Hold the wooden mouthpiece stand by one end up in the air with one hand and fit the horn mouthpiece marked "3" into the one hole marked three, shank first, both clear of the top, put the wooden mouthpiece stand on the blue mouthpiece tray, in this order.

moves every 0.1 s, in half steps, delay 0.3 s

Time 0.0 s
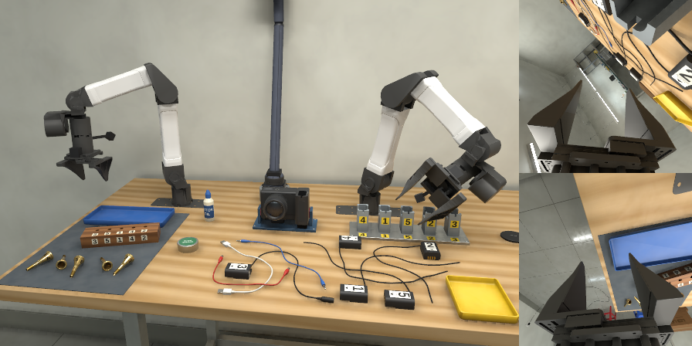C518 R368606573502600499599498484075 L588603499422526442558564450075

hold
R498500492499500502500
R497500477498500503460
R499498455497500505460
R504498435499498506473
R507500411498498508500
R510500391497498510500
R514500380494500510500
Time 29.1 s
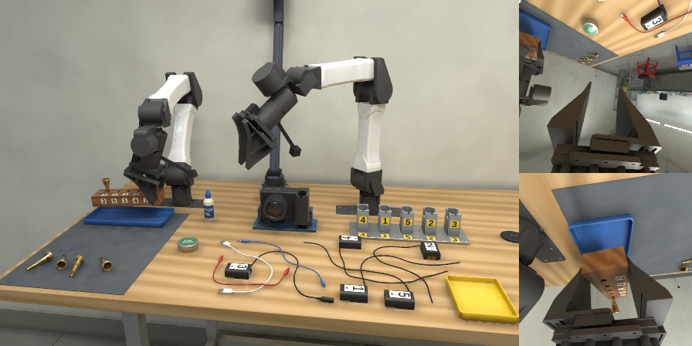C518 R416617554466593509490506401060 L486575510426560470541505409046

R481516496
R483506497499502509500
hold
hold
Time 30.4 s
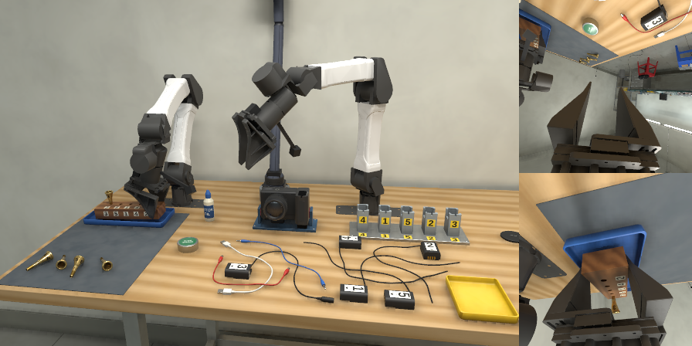C518 R416628555466593512485507401060 L486575510426560470541505409046

R497514505
hold
R499512506
hold
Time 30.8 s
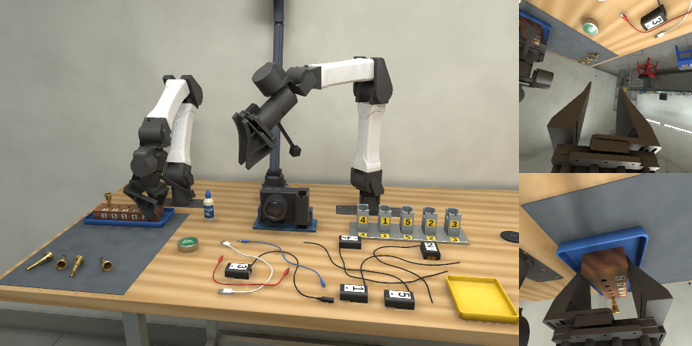C518 R414631554464592511485506401060 L486575510426560470541505409046

hold
R499512506503500499515
hold
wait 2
R500502504502500501500
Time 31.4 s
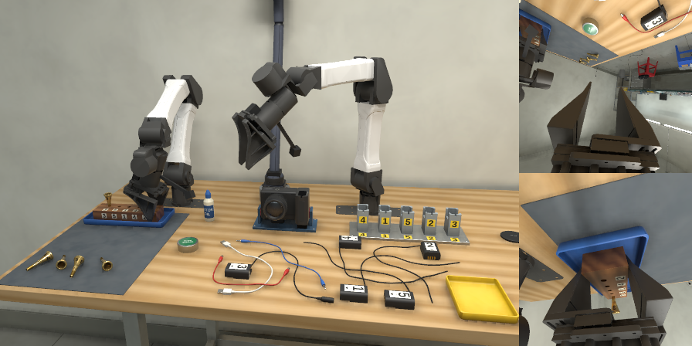C518 R414631554464592511485506401069 L486575510426560470541505409046

R498484499497500501500
R499464497496500502500
R500446493
R497436489493500503500
R495432485490500505500
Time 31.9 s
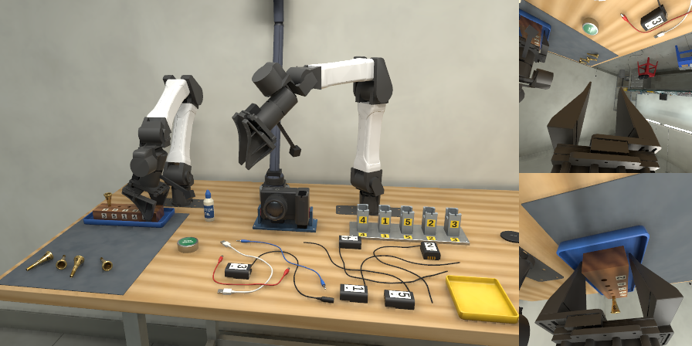C518 R414629555464592511485506401075 L486575510426560470541505409046

R496428476481500507500
R494420464471500513500
R490416454462500517500
R487414448456502518500
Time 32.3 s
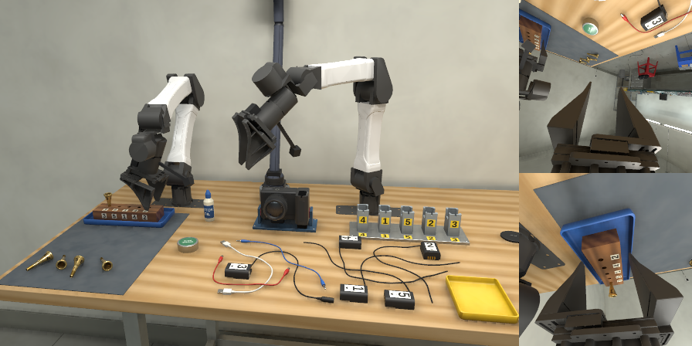C518 R414619553462592508485502401075 L486575510426560470541505409046

R487426455460502516500
R491442464468502514500
R493462477479500508500
R497476486
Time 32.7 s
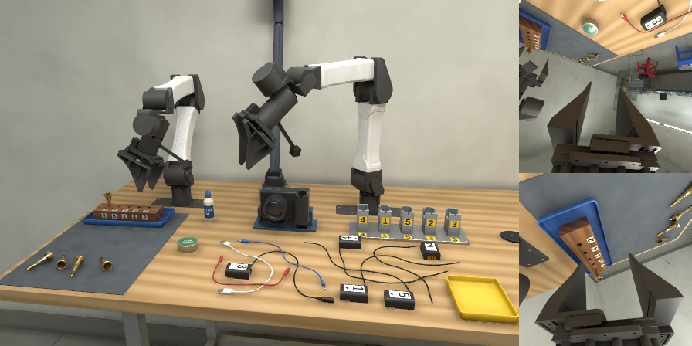C518 R413605545454588487485478404075 L486575510426560470541505409046

hold
hold
R497490493496502502500
hold
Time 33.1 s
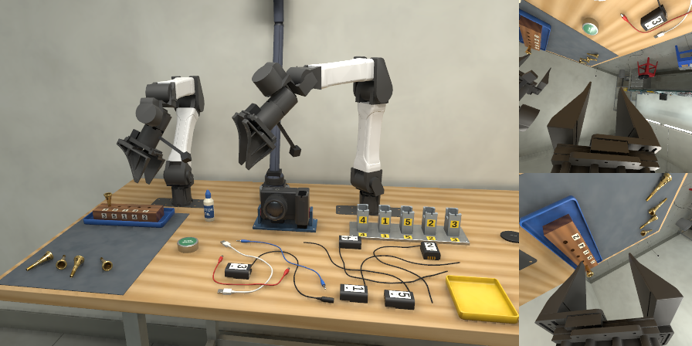C518 R412600542451584478487468406075 L486575510426560470541505409046

hold
hold
hold
hold
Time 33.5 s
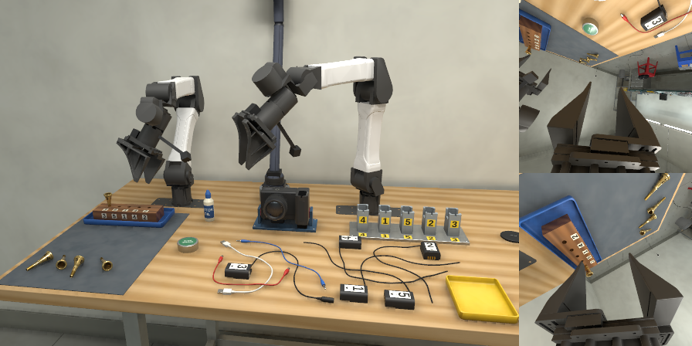C518 R412599542451584477486467407075 L486575510426560470541505409046

hold
hold
hold
hold
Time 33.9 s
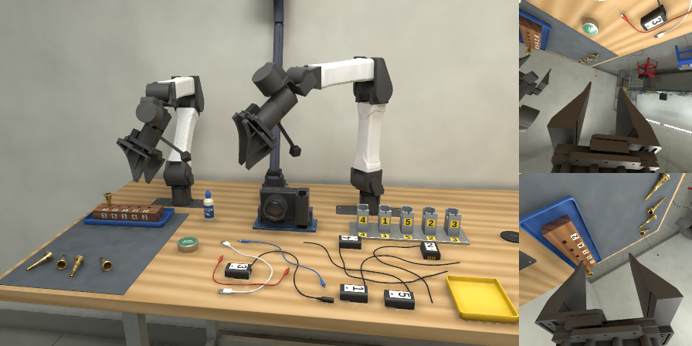C518 R412599542451584477486467407075 L486575510426560470541505409046

hold
hold
hold
hold
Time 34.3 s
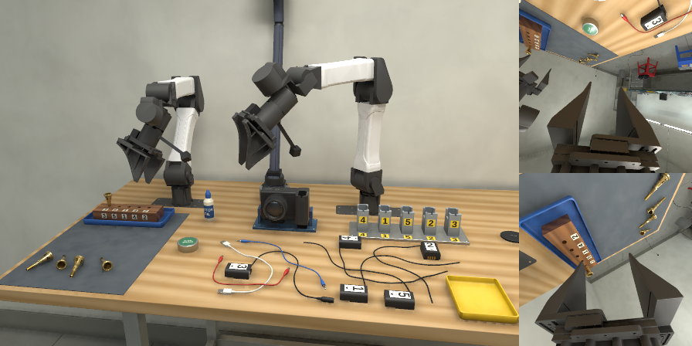C518 R412599542451584477486467407075 L486575510426560470541505409046

done
